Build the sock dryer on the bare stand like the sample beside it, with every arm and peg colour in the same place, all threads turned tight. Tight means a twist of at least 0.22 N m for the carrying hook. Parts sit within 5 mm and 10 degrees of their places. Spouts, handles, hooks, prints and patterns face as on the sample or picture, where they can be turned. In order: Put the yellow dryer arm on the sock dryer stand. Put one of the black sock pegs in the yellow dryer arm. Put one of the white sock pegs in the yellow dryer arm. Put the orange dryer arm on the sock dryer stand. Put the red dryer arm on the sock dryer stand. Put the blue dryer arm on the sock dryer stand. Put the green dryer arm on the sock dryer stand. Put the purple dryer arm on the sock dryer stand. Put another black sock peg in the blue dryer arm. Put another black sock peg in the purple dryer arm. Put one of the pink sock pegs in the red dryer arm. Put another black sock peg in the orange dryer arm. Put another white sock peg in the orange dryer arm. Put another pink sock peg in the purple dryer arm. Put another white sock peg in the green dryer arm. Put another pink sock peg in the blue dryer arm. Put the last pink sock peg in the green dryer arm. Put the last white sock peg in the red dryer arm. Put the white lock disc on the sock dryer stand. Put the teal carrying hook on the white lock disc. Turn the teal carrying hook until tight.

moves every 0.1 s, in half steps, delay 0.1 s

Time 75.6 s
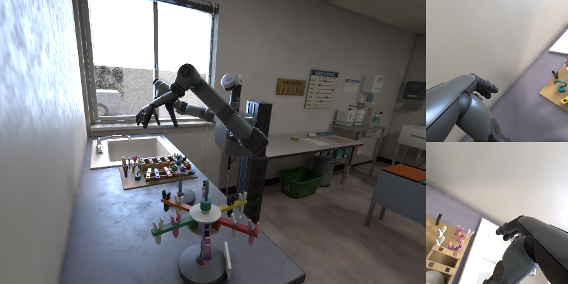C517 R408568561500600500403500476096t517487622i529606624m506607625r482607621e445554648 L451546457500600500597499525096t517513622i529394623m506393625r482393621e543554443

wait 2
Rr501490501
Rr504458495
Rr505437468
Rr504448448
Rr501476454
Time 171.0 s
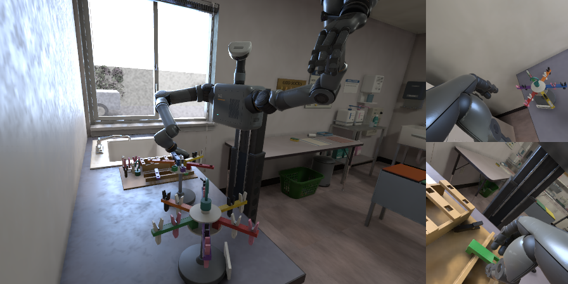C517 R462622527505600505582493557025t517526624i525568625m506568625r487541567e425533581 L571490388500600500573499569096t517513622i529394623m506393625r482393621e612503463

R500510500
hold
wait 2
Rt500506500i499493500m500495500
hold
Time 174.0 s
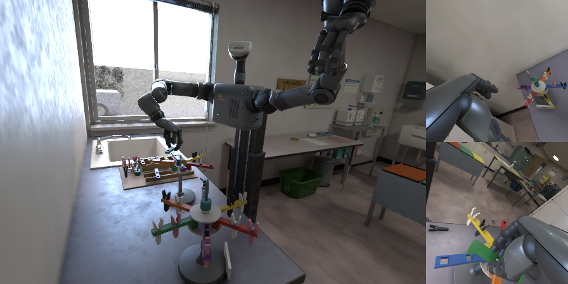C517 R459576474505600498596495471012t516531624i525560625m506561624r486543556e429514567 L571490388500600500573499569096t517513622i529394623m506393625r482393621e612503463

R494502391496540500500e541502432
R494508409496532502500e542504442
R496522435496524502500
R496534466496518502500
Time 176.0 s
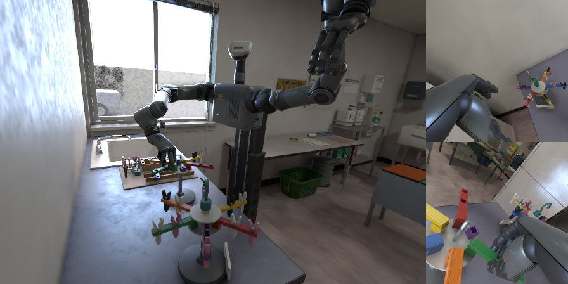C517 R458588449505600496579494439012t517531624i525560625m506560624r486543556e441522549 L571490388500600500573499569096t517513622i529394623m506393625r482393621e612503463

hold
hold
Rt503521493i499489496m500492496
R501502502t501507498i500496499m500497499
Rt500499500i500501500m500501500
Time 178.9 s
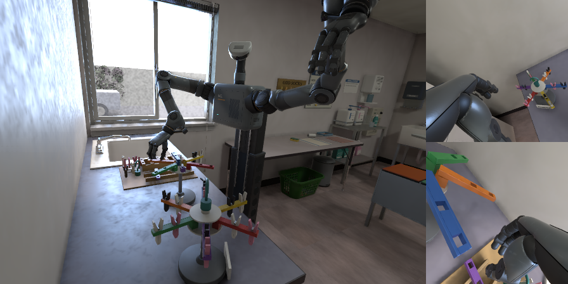C517 R435601502493600501429495430027t516525624i525568624m506568625r487540566e423505588 L571490388500600501573499569096t517513622i529394623m506393625r482393621e612503463

R487550536495546498500e499542485
R492546520497536499500
R496542509500524500500
R499530503500514500500
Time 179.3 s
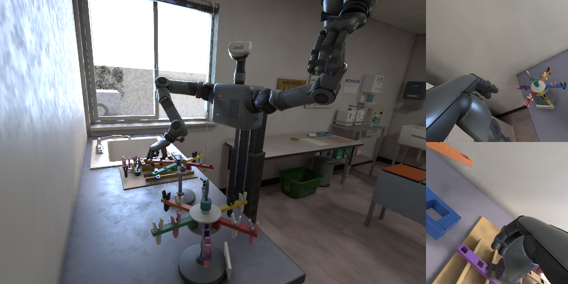C517 R432612511493600499409493459027t516525624i525568624m506568625r487540566e423514586 L571490388500600500573499569096t517513622i529394623m506393625r482393621e612503463

hold
hold
hold
hold
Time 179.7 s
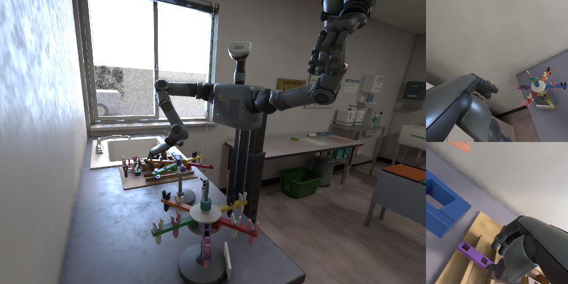C517 R432616511493600499407493465027t516525624i525568624m506568625r487540566e423517584 L571490388500600500573499569096t517513622i529394623m506393625r482393621e612503463

R499510498
R501522497500502500500
R500528500
R500528500
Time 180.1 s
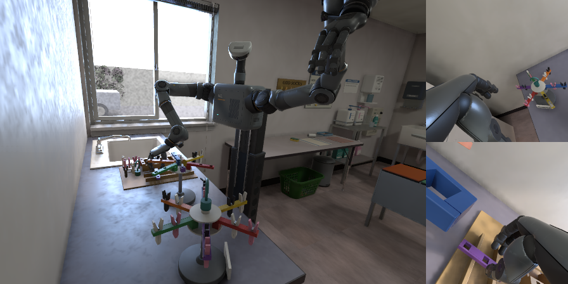C517 R432618511493600499406493466027t516525624i525568624m506568625r487540566e423519583 L571490388500600500573499569096t517513622i529394623m506393625r482393621e612503463

R500524500
R501520502e503510492
Re502500490
R500502500
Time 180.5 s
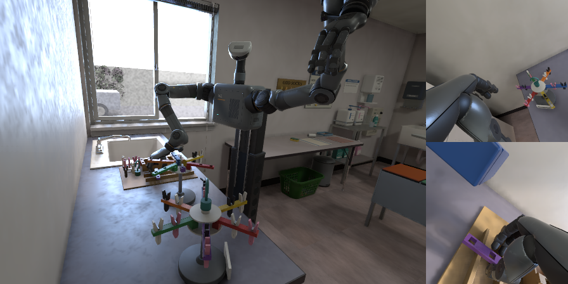C517 R432624511493600499406493466027t516525624i525568624m506568625r487540566e423523582 L571490388500600500573499569096t517513622i529394623m506393625r482393621e612503463

R500500500
hold
Rt500504500i500498501m500496500
Rt500507500i500496501m500494500
Ri500495500
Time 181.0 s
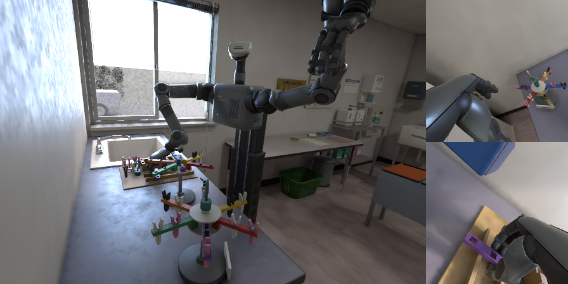C517 R432624511493600499406493466025t516526624i525568625m506567625r487540566e424522581 L571490388500600500573499569096t517513622i529394623m506393625r482393621e612503463

Rt500506500i499493500m500494500
Rt500501499i499493499m500499499
Rt500502499i500498499m500498499
Rt501512496i500496498m500495497r500501499
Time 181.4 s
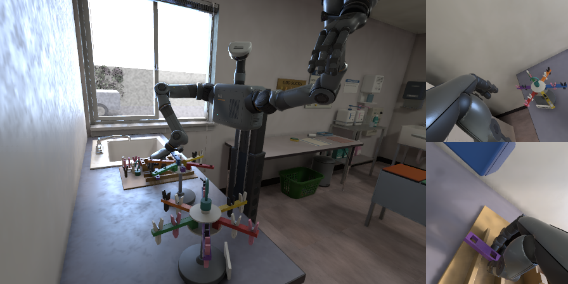C517 R432624511493600499406493466015t516530624i525562625m506562625r487540566e424522581 L571490388500600500573499569096t517513622i529394623m506393625r482393621e612503463

Rt503523492i499493497m500491496r500500497
Rt504528490i499488496m500488495
R500498500r500500497
R500494500i499487496m500487495r500500497
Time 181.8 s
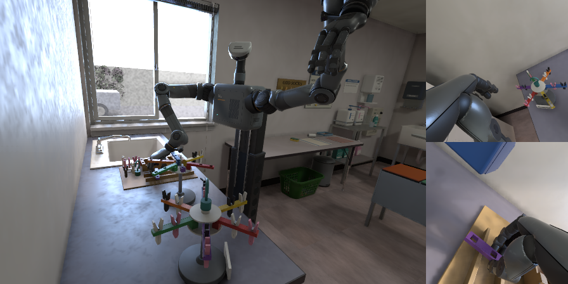C517 R432624511493600499406493466012t517533623i525562624m506562624r487540564e424522581 L571490388500600500573499569096t517513622i529394623m506393625r482393621e612503463

R500472500t503525490r500500497
R500448500m500487494r500500497
R503422496
R506404490500498500500r500501497e500442518
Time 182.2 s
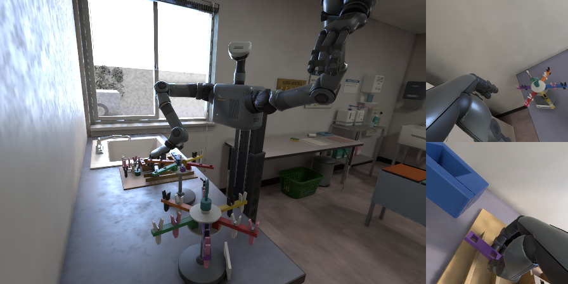C517 R432618511493600499406493466012t516533623i525562625m506562625r487540560e423519583 L571490388500600501573499569096t517513622i529394623m506393625r482393621e612503463

R519394475e505436502
R532390457499498498500e511440486
R546400436499498498500i499487495r500501499e515454463
R556412420e521464440
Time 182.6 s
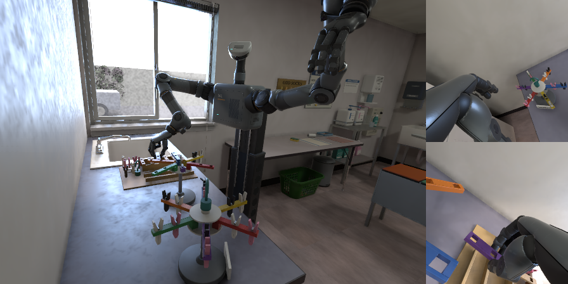C517 R436596505493600498407493465012t516533623i525562625m506562625r487541557e424506585 L571490388500600500573499569096t517513622i529394623m506393625r482393621e612503463

R562426415500498500500e531468424
R565432411
R568436405497498499500
R568446405497498499500e549488416
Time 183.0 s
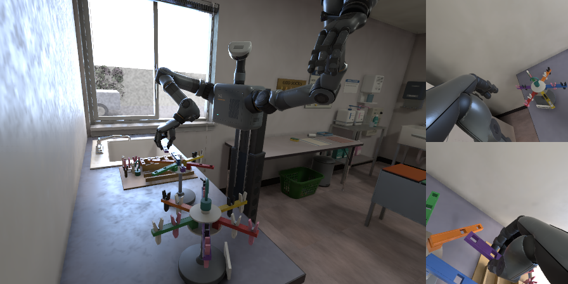C517 R449578486494600498407493463012t516533623i525562624m506561625r487542557e430499569 L571490388501600500573499569096t517513622i529394623m506393625r482393621e612503463

R571458401e559492414
R573470400497496499500e566504414
R574490399e575516414
R568510405e577528422
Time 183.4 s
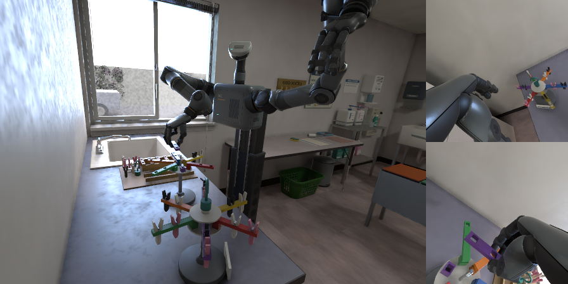C517 R465568464494600497408493462012t516533623i525562624m506561625r487542557e443498550 L571490388501600500573499569096t517513622i529394623m506393625r482393621e612503463

R553534424497498499500e567534439
R534554449
R516556474
R503546492
